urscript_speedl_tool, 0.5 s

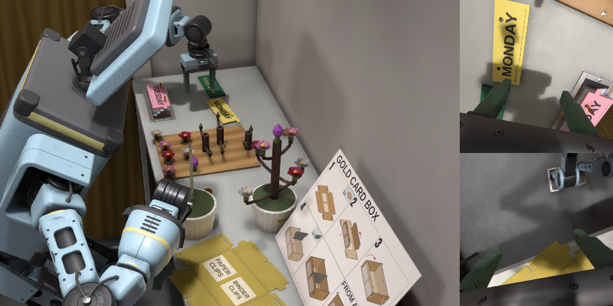R -162 1104 1043, -20 98 -1, -6 0 100, 110. L -94 1095 1834, 0 100 0, -93 0 -36, 74. Base. Camera 1183, 0 60 80, 100 0 0

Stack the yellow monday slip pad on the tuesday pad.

speedl(in_tool([0.000, 0.000, 0.000, 0.00, 0.00, 0.00]), a=5) # right
rq_move(0) # right
speedl(in_tool([0.071, -0.109, 0.083, -0.01, 0.01, -0.08]), a=5) # left
rq_move(83) # left
set_base([0.000, 0.000, 0.000])
